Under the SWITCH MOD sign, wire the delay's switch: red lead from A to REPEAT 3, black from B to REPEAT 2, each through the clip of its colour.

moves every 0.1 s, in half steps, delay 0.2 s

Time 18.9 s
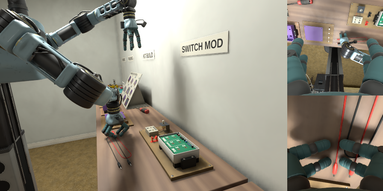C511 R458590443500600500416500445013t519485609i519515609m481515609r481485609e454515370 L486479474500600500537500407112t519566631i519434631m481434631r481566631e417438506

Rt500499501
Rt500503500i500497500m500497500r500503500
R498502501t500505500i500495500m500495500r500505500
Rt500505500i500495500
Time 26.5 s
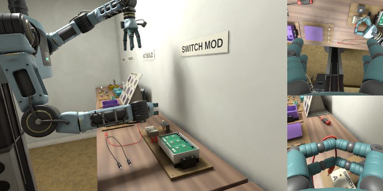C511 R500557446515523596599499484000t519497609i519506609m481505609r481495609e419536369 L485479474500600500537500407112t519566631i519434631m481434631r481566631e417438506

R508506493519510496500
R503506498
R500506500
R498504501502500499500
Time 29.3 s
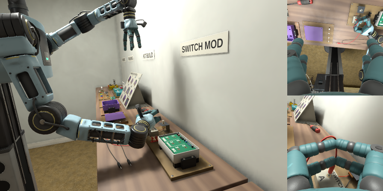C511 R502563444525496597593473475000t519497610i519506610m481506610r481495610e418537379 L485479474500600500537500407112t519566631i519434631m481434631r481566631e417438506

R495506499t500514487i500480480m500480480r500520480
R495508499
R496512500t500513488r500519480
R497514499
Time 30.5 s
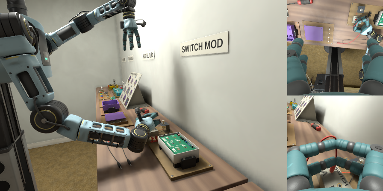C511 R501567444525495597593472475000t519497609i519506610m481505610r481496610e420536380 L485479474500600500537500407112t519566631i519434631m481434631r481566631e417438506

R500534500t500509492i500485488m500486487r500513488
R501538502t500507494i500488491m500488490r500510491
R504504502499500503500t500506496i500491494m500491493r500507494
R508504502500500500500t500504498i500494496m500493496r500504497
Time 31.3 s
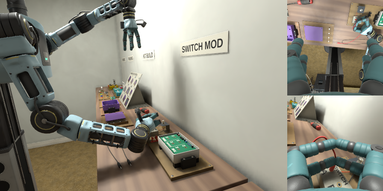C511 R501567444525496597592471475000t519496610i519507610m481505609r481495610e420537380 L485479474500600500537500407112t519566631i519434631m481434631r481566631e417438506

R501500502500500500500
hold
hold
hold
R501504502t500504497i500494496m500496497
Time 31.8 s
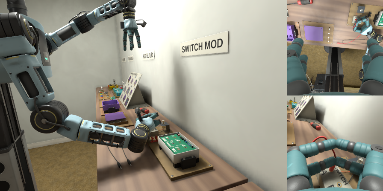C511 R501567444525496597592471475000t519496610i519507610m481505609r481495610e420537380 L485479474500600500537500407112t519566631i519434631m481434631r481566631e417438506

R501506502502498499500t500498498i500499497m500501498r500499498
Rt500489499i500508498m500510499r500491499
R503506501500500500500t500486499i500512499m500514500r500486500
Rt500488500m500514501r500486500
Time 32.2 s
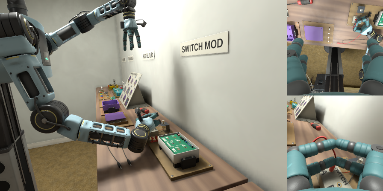C511 R502567444524496597593471476000t519493609i519509609m481507608r481493609e420536380 L485479474500600500537500407112t519566631i519434631m481434631r481566631e417438506

R498498501500500500500m500508500r500489500
R495498496m500503500r500496500
R492498491
R491498477r500501500
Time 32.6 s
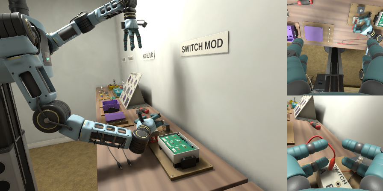C511 R502568444524496597593471476022t519481609i519519609m481520609r481479609e420536380 L486479474500600500537500407112t519566631i519434631m481434631r481566631e417438506

R489494467r500501500
R487488452
R484480442
R483472440
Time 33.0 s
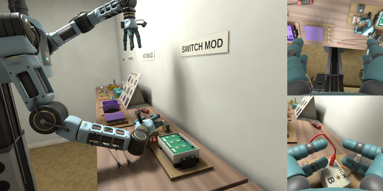C511 R501567439524496597593471476022t519481609i519519609m481520609r481480609e418537377 L486479474500600500537500407112t519566631i519434631m481434631r481566631e417438506

R483468445
R486472457
R490478468
hold
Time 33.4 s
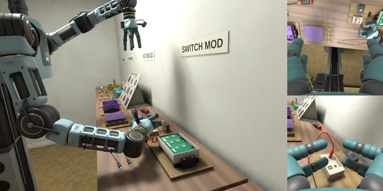C511 R498563429524496597593471476022t519481609i519519609m481520609r481480609e413537371 L485479474500600500537500407112t519566631i519434631m481434631r481566631e417438506

R496492493
hold
hold
hold
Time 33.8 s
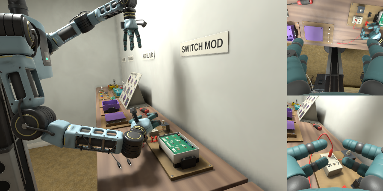C511 R498561427524496597593471476022t519481609i519519609m481520609r481480609e412537370 L486479474500600500537500407112t519566631i519434631m481434631r481566631e417438506

R495500499497498502500t500501500i500499500m500499500r500501500
R492502495492496502500t500503498i500496497m500496498r500504498
R488504488483494506500t500502500i500498500m500497500r500503500
R485506483475492508500t500503499i500495498m500496498r500504498
R478508476462490511500t500500501i500501501m500501501r500499501
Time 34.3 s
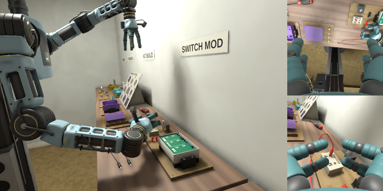C511 R497562426523500597594472479018t519483608i519517608m481517608r481482608e412537368 L486479474500600500537500407112t519566631i519434631m481434631r481566631e417438506

R475508471454488513500i500500501m500500501r500500501
R471510464445486514500i500501501
R469512460439484515500
R466514460436484513500
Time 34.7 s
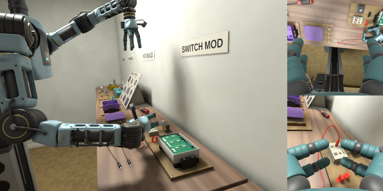C511 R493564421515526595597475491017t519483609i519517609m481517609r481483609e410535359 L486479474500600500537500407112t519566631i519434631m481434631r481566631e417438506

R465514458434484511500
R465514458434484507500
R465514458433482505500
R465514458432482503500
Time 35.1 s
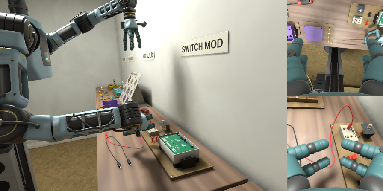C511 R488567414504560580598482508017t519483609i519517609m481517609r481483609e412530347 L486479474500600500537500407112t519566631i519434631m481434631r481566631e417438506

R466514460433482501500
R465514458433484498500
R465514458434484495500
R468514459436484494500
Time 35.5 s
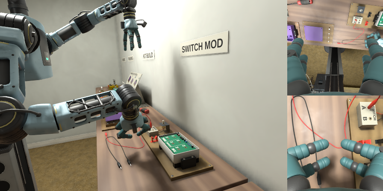C511 R482571406497586550597490524017t519483609i519517609m481517609r481483609e418524340 L486479474500600500537500407112t519566631i519434631m481434631r481566631e417438506

R470516462439484492500
R473520467446488492500
R477522474456490494500
R481522481468492494500
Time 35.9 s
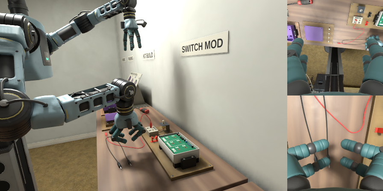C511 R477574399497599517594497535017t519483609i519517609m481517609r481483609e422521337 L486479474500600500537500407112t519566631i519434631m481434631r481566631e417438506

R487522487478494495500
R490520492486496497500
R493514497
R496508500
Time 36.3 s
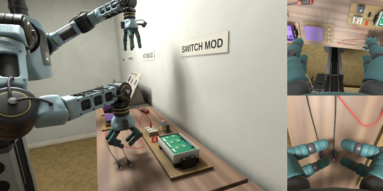C511 R475578396500600502592499538017t519483609i519517609m481517609r481483609e424521338 L486479474500600500537500407112t519566631i519434631m481434631r481566631e417438506

hold
hold
hold
R498506501
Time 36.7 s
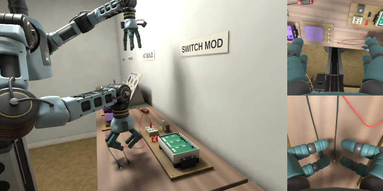C511 R475580395500600500592500539017t519483609i519517609m481517609r481483609e424521338 L486479474500600500537500407112t519566631i519434631m481434631r481566631e417438506

R498514501500502500500
R498528501
R498540501501504502500
R498544501
R500542500
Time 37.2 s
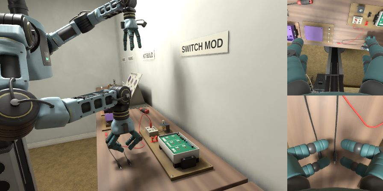C511 R475583395500600500592500538017t519483609i519517609m481517609r481483609e423522339 L486479474500600500537500407112t519566631i519434631m481434631r481566631e417438506

R498532501
R498520501
R498510501
hold
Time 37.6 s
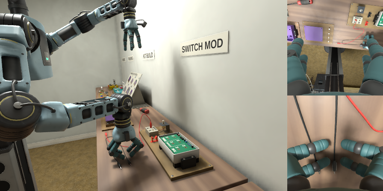C511 R475590395499600501593501537017t519483609i519517609m481517609r481483609e422524341 L486479474500600500537500407112t519566631i519434631m481434631r481566631e417438506

hold
hold
Rt500505500i500495500m500495500r500505500
hold
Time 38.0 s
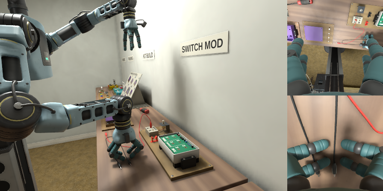C511 R475590395500600501593500537017t519483609i519517609m481516609r481483609e423524341 L485479474500600500537500407112t519566631i519434631m481434631r481566631e417438506

Rt500505500i500495500
Rt500505501i500495501m500496501r500504501
Rt500505501i500496501m500496501r500504501
Rt500505501i500495501m500496501r500504501
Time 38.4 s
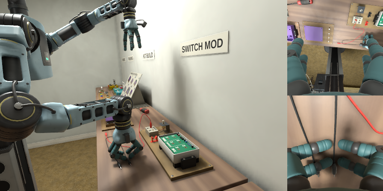C511 R475590396500600501593500537007t519488609i519512609m481512608r481488608e423524341 L486479474500600500537500407112t519566631i519434631m481434631r481566631e417438506

Rt500505500i500495500m500495500r500505500
Rt500505500i500495500m500495500r500505500
Rt500505500i500495500m500495500r500505500
Rt500505500i500495500m500495500r500505500
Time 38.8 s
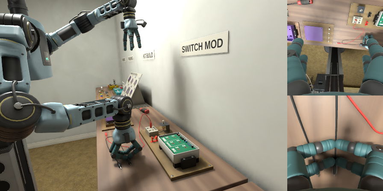C511 R475590396500600501593500537000t519495610i519507609m481507609r481493609e423524341 L485479474500600500537500407112t519566631i519434631m481434631r481566631e417438506

Rt500505499i500494499m500494499r500506499
Rr500506499
Rt500505496i500494495m500494495r500506495
Rt500510491i500486488m500487488r500513488
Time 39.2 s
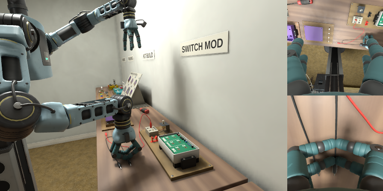C511 R475590396500600501593500537000t519496611i519507611m481506611r481494611e423524341 L485479474500600500537500407112t519566631i519434631m481434631r481566631e417438506

Rt500514486i500480480m500481480r500519480
Rt500514486i500479479m500480479r500520479
Rr500519481
R495496499m500481481
R495490499
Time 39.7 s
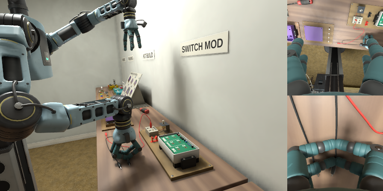C511 R475590396500600501593500537000t519497610i519506610m481505609r481495609e423524341 L486479474500600500537500407112t519566631i519434631m481434631r481566631e417438506

R497482499
R498472501
R498468501
R497468502
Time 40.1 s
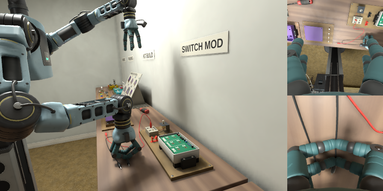C511 R475588395499600501593500537000t519497610i519506610m481505609r481495609e423523340 L486479474500600500537500407112t519566631i519434631m481434631r481566631e417438506

R497478502
R498488501
hold
hold
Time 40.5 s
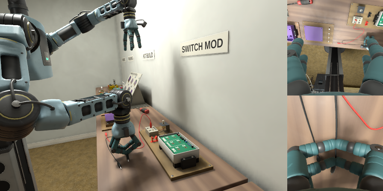C511 R475584396500600501593500537000t519497610i519506610m481505609r481495609e423523339 L486479474500600500537500407112t519566631i519434631m481434631r481566631e417438506

hold
hold
hold
R501496506503502501500
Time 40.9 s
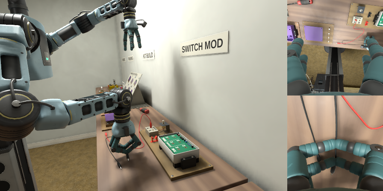C511 R475584395499600501593500537000t519497610i519506610m481505609r481495609e423522339 L486479474500600500537500407112t519566631i519434631m481434631r481566631e417438506

R504490511508506502500
R512484523517510506500
R520476533528512509500
R528468546539516511500
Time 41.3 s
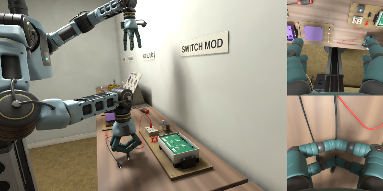C511 R476583397499600503594500535000t519497610i519506610m481505609r481495609e423523340 L486479474500600500537500407112t519566631i519434631m481434631r481566631e417438506

R535462554549520512500
R542458561558524514500
R545454564564526513500
R546452565566528512500
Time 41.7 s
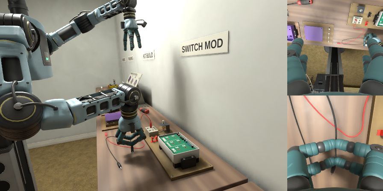C511 R482577406493595531597500524000t519497610i519506610m481505609r481495609e424525343 L486479474500600500537500407112t519566631i519434631m481434631r481566631e417438506

R547452563566528509500
R546454561567528506500
R545454559569528503500
R544456558569528498500
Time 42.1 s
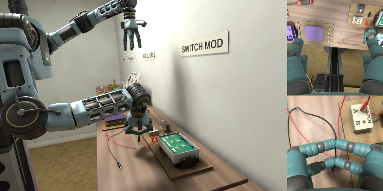C511 R490569418495575565600500508000t519497610i519506610m481505609r481495609e423529350 L486479474500600500537500407112t519566631i519434631m481434631r481566631e417438506

R541458557568528497500
R540462555567528495500
R539466553564528494500
R533474548559526493500
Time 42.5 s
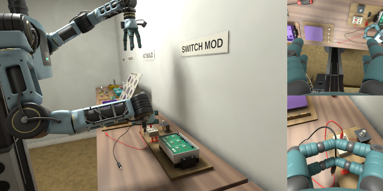C511 R497562427506548587600499494000t519497610i519506610m481505609r481495609e421532356 L486479474500600500537500407112t519566631i519434631m481434631r481566631e417438506

R527484542550522491500
R520494533540518492500
R513500525529514494500
R508504516519510496500
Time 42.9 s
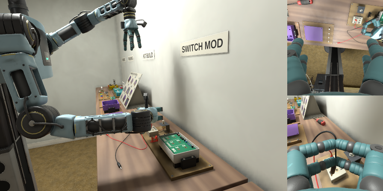C511 R504557435521514597598500479000t519497610i519506610m481505609r481495609e418536370 L486479474500600500537500407112t519566631i519434631m481434631r481566631e417438506

R502506508
R499504503
hold
hold
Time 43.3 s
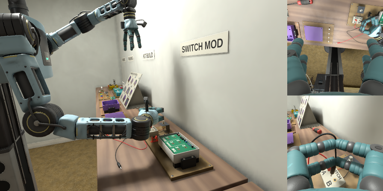C511 R506558437525505597597500475000t519497610i519506610m481505609r481495609e418537374 L486479474500600500537500407112t519566631i519434631m481434631r481566631e417438506

hold
hold
hold
hold
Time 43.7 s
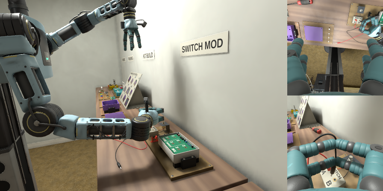C511 R506558437525506597597500475000t519497610i519506610m481505609r481495609e418537374 L486479474500600500537500407112t519566631i519434631m481434631r481566631e417438506

hold
hold
hold
hold
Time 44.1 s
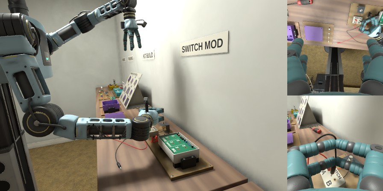C511 R506558437525506597597500475000t519497610i519506610m481505609r481495609e418537374 L486479474500600500537500407112t519566631i519434631m481434631r481566631e417438506

hold
hold
hold
hold
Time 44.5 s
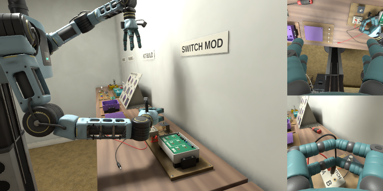C511 R506558437525506597597500475000t519497610i519506610m481505609r481495609e418537374 L486479474500600500537500407112t519566631i519434631m481434631r481566631e417438506

hold
hold
hold
hold
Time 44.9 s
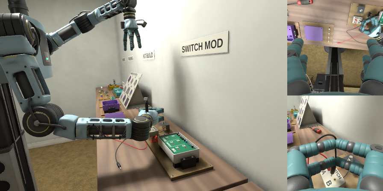C511 R506558437525506597597500475000t519497610i519506610m481505609r481495609e418537374 L486479474500600500537500407112t519566631i519434631m481434631r481566631e417438506

hold
hold
hold
hold
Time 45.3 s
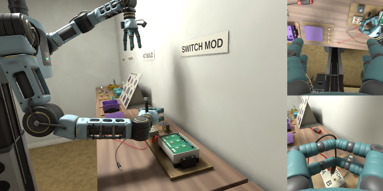C511 R506558437525506597597500475000t519497610i519506610m481505609r481495609e418537374 L486479474500600500537500407112t519566631i519434631m481434631r481566631e417438506

hold
hold
hold
hold
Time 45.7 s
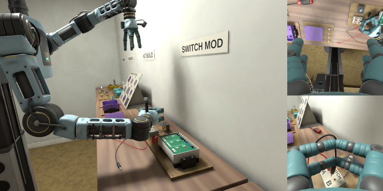C511 R506558437525506597597500475000t519497610i519506610m481505609r481495609e418537374 L486479474500600500537500407112t519566631i519434631m481434631r481566631e417438506

hold
hold
hold
hold
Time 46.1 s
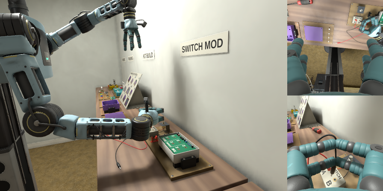C511 R506558437525506597597500475000t519497610i519506610m481505609r481495609e418537374 L486479474500600500537500407112t519566631i519434631m481434631r481566631e417438506

hold
hold
hold
hold
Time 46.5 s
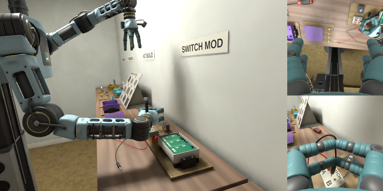C511 R506558437525506597597500475000t519497610i519506610m481505609r481495609e418537374 L486479474500600500537500407112t519566631i519434631m481434631r481566631e417438506

hold
hold
hold
hold
